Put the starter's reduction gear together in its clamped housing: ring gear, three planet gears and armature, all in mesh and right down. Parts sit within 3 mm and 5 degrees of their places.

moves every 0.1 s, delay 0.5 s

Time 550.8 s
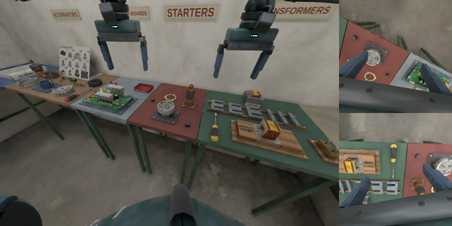C539 R554535338500600500400500508110e595493276 L466532345499600499400499508110e418490289

hold
B503502500
B510506501
B519513502
B529519503
B537524504
B544528505
B549532505
B552534506
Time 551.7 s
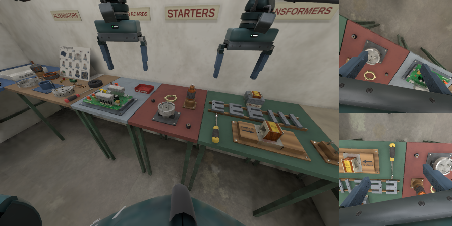C539 R554535338500600501400500508110e595493276 L466532345499600500400499508110e417490289

B553535506
B552534505
B550532505
B545530505
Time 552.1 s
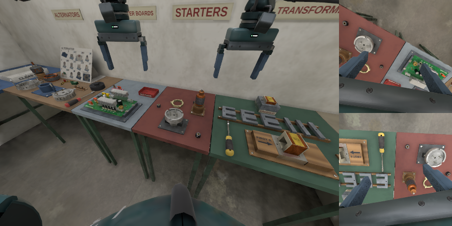C539 R554535338500600501400500508110e595493276 L466532345499600500400499508110e418490289

B539526504
B532521503
B524515503
B514509502
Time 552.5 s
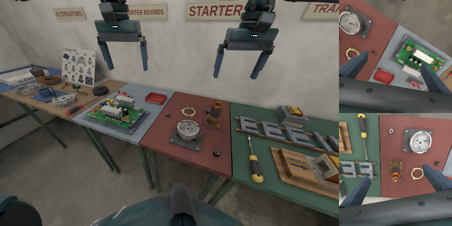C540 R554535338500600500400500508110e595493276 L466532345499600499400500508110e418490289

hold
hold
hold
hold
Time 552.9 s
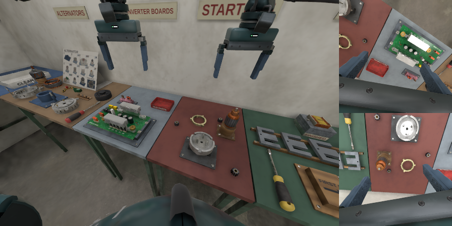C540 R554535338500600500400500508110e595493276 L466532345500600499400500508110e418490289

hold
hold
hold
R499505503
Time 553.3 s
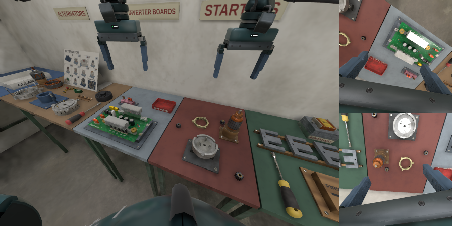C539 R554535338500600500400500508110e595493276 L466532345499600499400499508110e418490289

R498511507500501500500
R496521513500505500500
R495531518500509500500
R494539520500512500500
R494545521500514500500e490515517
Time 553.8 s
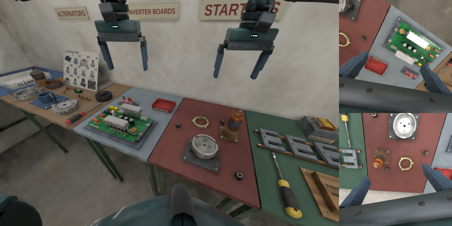C539 R554535338500600501400500508110e595493277 L466532345499600499400499508110e418490289

R494547521500515500500e489516517
R494547520500515500500e488518517
R495547519501515500500
R495547518501515500500
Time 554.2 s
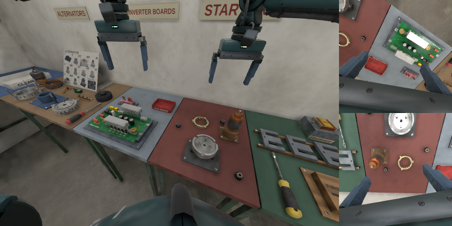C539 R552546344500600500401500517110e592498282 L466532345499600499400499508110e418490289

R495548516500514500500
R495548515500514500500
R496548514501515500500
R496546513501514500500
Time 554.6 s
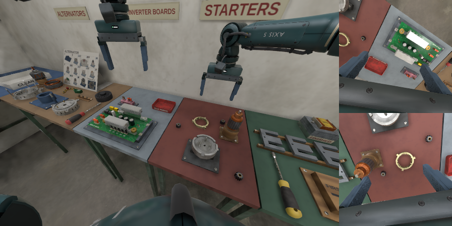C539 R549567353500600500408500539110e587507290 L466532345499600499400499508110e418490289

R497540509500510500500
R499533505500506500500
R500522503
R500513501
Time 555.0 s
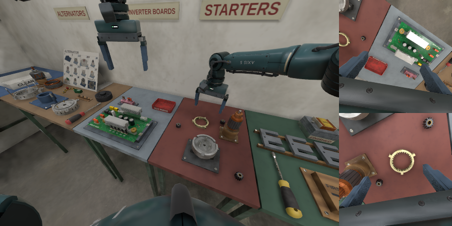C540 R547588360500600500419500559110e582518297 L466532345499600499400499508110e418490289

R499506500
hold
hold
hold
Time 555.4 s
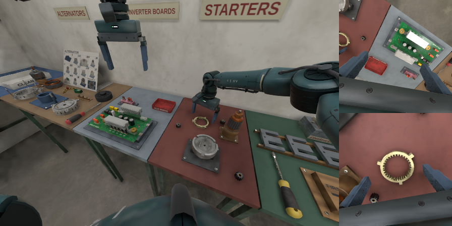C540 R546605364500600500428500569110e578528300 L466532345499600499400499508110e418490289

hold
R500506501500500500486
R499512501500500499480
R499511501
R500506501
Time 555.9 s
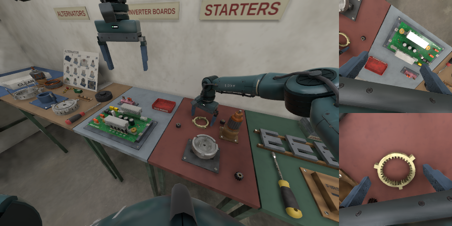C539 R545607364500600500428500569110e578529300 L466532345499600499400499508110e418490289

hold
hold
R500500500500500500489
hold
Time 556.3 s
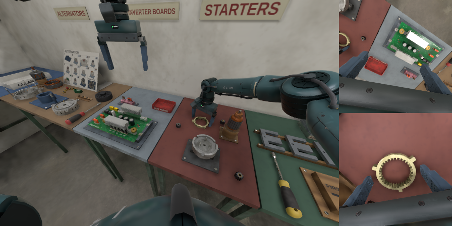C540 R545610364501600500428501569091e577531301 L466532345499600499400499508110e418490289

hold
hold
R500499500
R500494500
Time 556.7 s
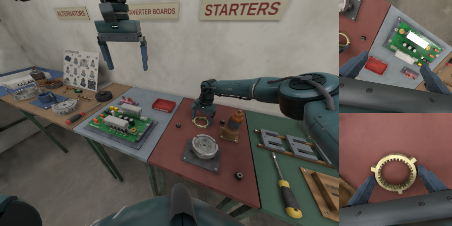C539 R545611364501600500428501569084e576531301 L466532345499600499400499508110e418490289

R499487499
R498475495500504500500
R497466489500508500500
R496462479500513500500
R494464470500516500500
R493468463500517500500
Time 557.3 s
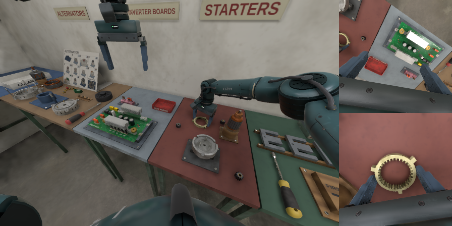C540 R545609364501600500428500569083e577530300 L466532345499600499400499508110e418490289

R491474458499518501500
R490481454499518501500
R490487452499518500500
R490492452499518500500
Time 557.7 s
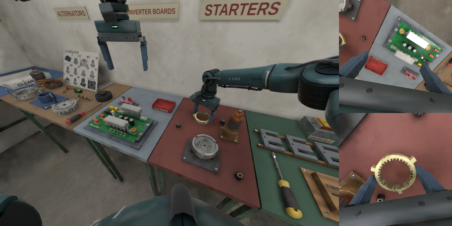C540 R544595358501600501439500579083e584516295 L466532345499600499400499508110e418490289

R490497453499517500500
R492503459499514500500e504484487
R494506467500510500500e504493492
R495506477e506502497
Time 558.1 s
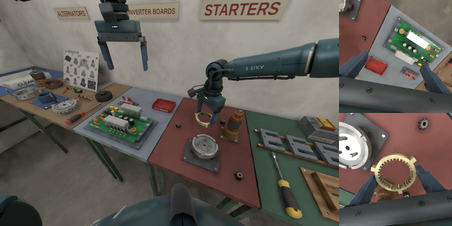C539 R540584339500600501462499592083e591504287 L466532345499600499400500508110e418490289

R497504487e506505500
R498502495499500500500
R500501499
hold
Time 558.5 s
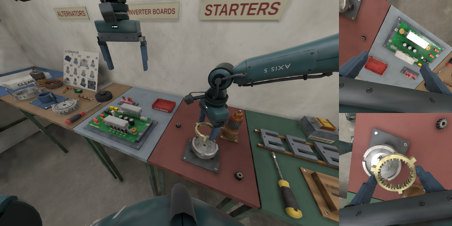C539 R536584320501600500484500599083e594498281 L466532345499600499400500508110e418490289

hold
R501503500
R502506500500501500500
R502508500
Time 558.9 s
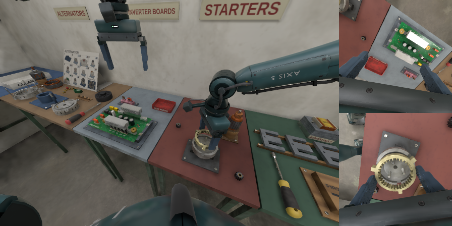C539 R535585315501600500487500599083e595500282 L466532345499600499400499508110e418490289

R501509500
R500508500
R500506500
hold
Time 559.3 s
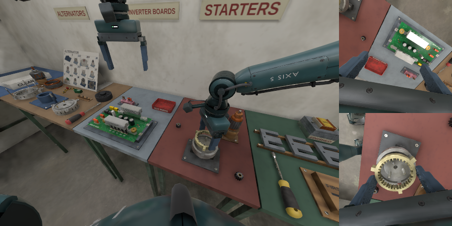C539 R536587315501600500487500599083e595500282 L466532345499600499400499508110e418490289

R500501500
hold
hold
hold
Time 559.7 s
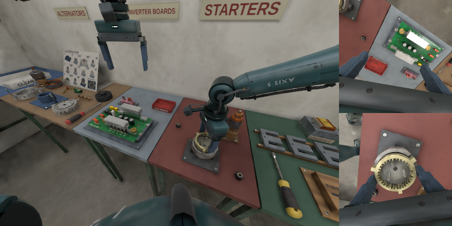C540 R536590315501600500487500599083e595502283 L466532345499600499400499508110e418490289

R500501500
R500502500500499500500
R500504500
R500505500
R500505500
R500505499
R500505499
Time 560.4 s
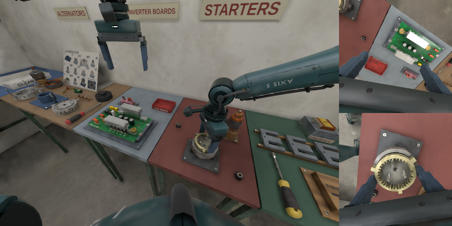C539 R536591315501600500487500599083e595502283 L466532345499600499400499508110e418490289

R500504500
hold
hold
R500502500500500500510
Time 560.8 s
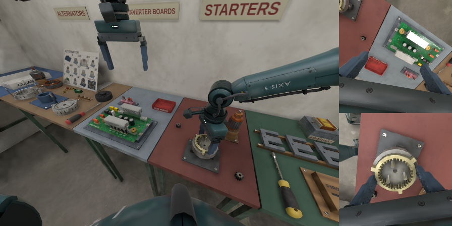C539 R536593315501600500486500599083e595503284 L466532345499600499400499508110e418490289

R500502500500500500509
hold
hold
R500500500
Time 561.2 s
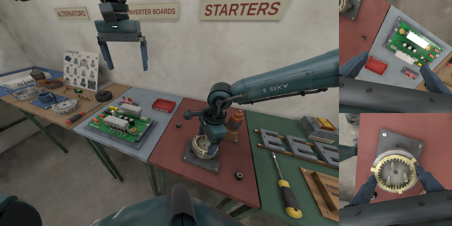C539 R536594315501600500486500599083e595503284 L466532345499600499400499508110e418490289

R500495500
R501489499
R507482495
R515480488500499501460
R525488479500498501460e533504476
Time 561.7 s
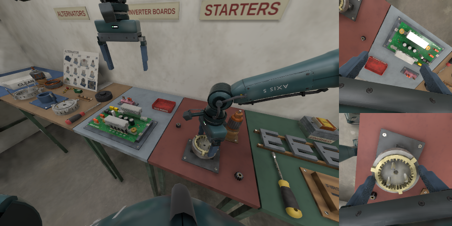C539 R536594314501600500487500599092e595503284 L466532345499600499400499508110e418490289

R533499472500498500460e540513473
R537510469500498500465e544526471
R536519469500497500500e544537470
R533526472499497500500e538543471
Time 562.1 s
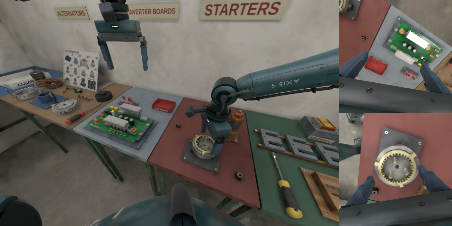C540 R539587312500600500486500599087e600501279 L466532345499600499400500508110e418490289

R529530476499498499500e530539473
R521531482500498499500e520534480
R512529489e512524489
R506521495
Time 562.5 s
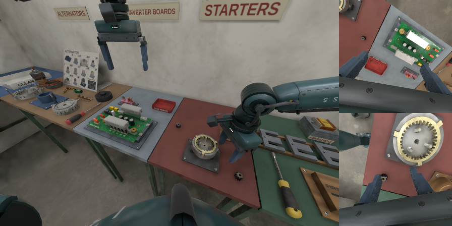C539 R555591299499600501482499598051e619512266 L466532345499600499400500508110e418490289

R502513499
R500506500
R500502500
hold
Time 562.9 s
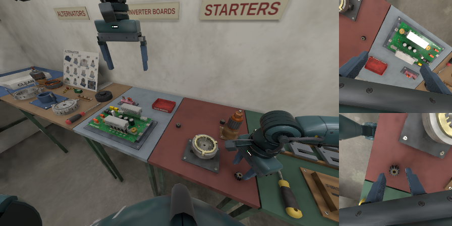C539 R564604291500600501479499598043e628527257 L466532345499600499400499508110e418490289

hold
R501502501500499500500
R502503502499499500496e502504499
R502504502e502505499
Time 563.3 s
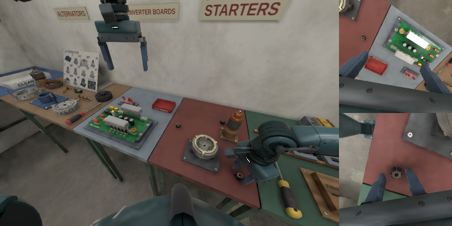C539 R565608291500600500479500598043e628529258 L466532345499600499400499508110e418490289

R501504501500500500494
R500504501
R500503500
hold
hold
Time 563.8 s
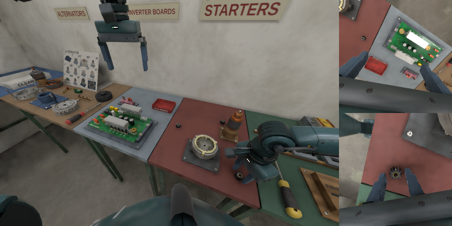C539 R565609291500600500478500598039e628530258 L466532345499600499400499508110e418490289

R500500500500500500489
hold
hold
hold
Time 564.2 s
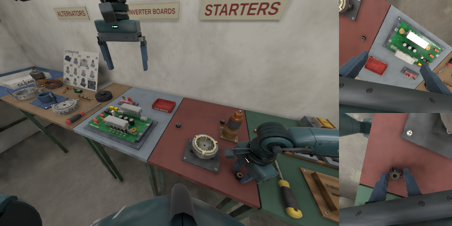C540 R565610291500600500479500598033e628530258 L466532345499600499400499508110e418490289

R500499500
R500494500
R499487501
R496475503500498500500
R491464506500497500500
R482459511500495500500
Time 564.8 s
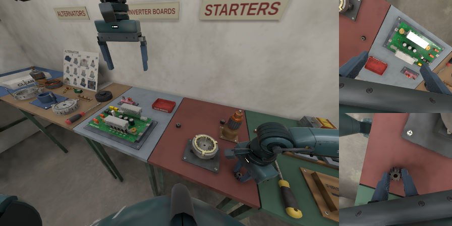C539 R565610291500600500479500598026e628530258 L466532345499600499400499508110e418490289

R474460517500494500500e482475524
R467467522500494500500e474474532
R462475526500494500500e469478536
R459484527500495500500e465484537
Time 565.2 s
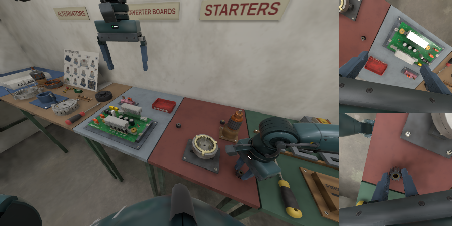C539 R564602292500600500477500597026e628527258 L466532345499600499400499508110e418490289

R458492527500495501500e463490535
R463499524500495501500
R471504519
R481506513501498500500
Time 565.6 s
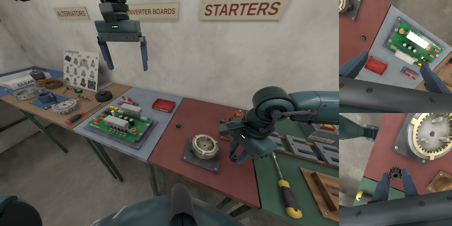C539 R552586300500600500468500595026e617516271 L466532345499600499400499508110e418490289

R489505508
R495503503
hold
hold
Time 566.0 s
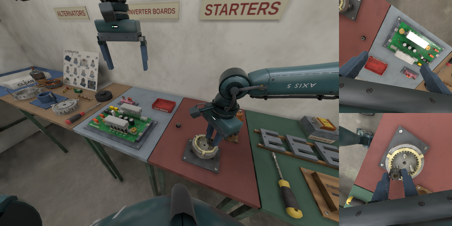C540 R535583311500600499462501592026e602514284 L466532345499600499400499508110e418490289

hold
hold
hold
R501500500
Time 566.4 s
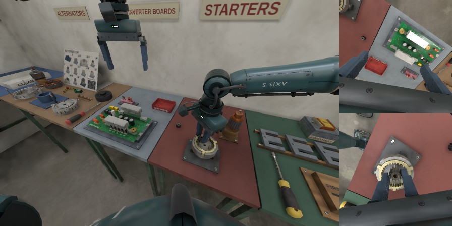C539 R530584314500600500460500592026e599514287 L466532345499600499400499508110e418490289

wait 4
R500502499500501500500
R500504499
R500505500
R500505500
R500505500
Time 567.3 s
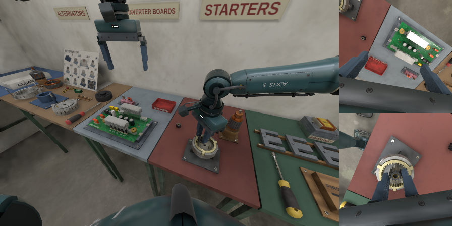C539 R531585314500600500460500592026e599514287 L466532345499600499400499508110e418490289

R500505500
R499505500
R499505500
R500505500
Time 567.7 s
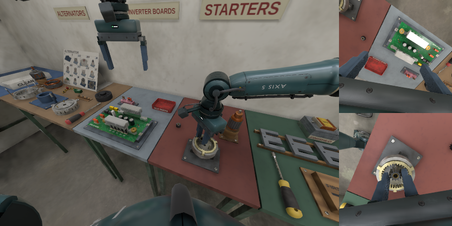C540 R531587314500600500461500592026e599515287 L466532345499600499400499508110e418490289

R500505500
R500505500
R500506500
R500506500
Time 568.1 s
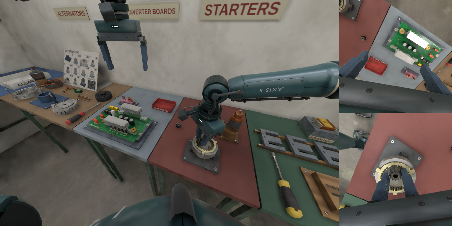C540 R530589314500600500461500592026e599516288 L466532345499600499400499508110e418490289

R500504500
hold
hold
R500501500500500500510
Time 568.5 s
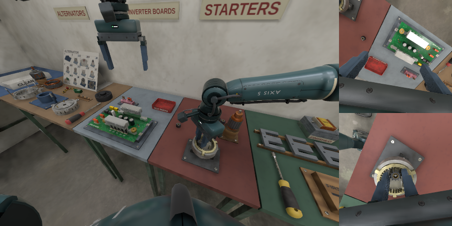C539 R531591314500600500461500592026e599518288 L466532345499600499400499508110e418490289

R500501500500500500507
hold
hold
R500497500
R500492500
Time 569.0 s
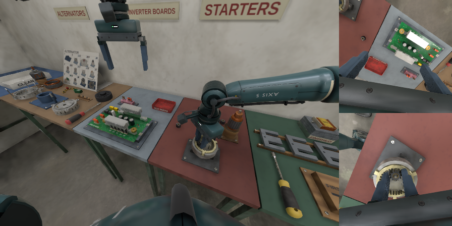C539 R531592314500600500461500592026e599518288 L466532345499600499400499508110e418490289

R498487504
R495483511500499500500
R492487522500498500509e487494506
R487496534500496500500
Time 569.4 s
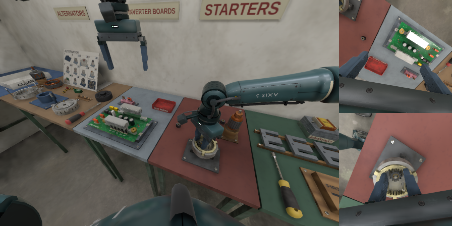C539 R531592314500600500461500592033e599518288 L466532345499600499400499508110e418490289

R484505541500494500500
R483512543500494500500
R483517542500494500500
R483520542501493500500
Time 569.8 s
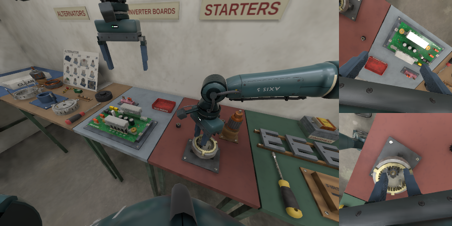C539 R529586317500600500460500592033e596516289 L466532345499600499400499508110e418490289

R484522541501493500500
R485524538501494500500
R487525532501495501500
R490524524501497500500
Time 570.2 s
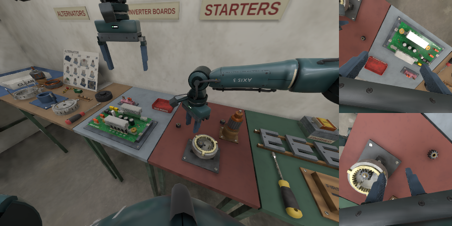C540 R522589335500600499453501588042e583522297 L466532345499600499400499508110e418490289

R494520515501498500500
R498514507
R500508502
R500504501
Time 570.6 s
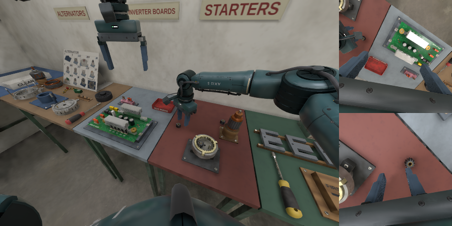C540 R515599352500600499445501583042e568532302 L466532345499600499400499508110e418490289

R500501500
hold
hold
R501504500500500500497
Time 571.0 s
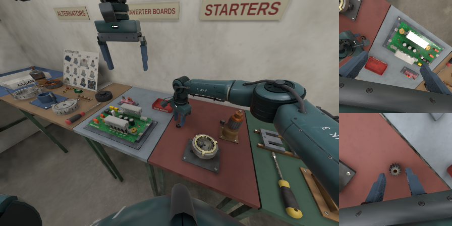C540 R513606357500600500443500582042e563537303 L466532345499600499400499508110e418490289

R500507499500500500490
R500507499
R500504499
R500502500
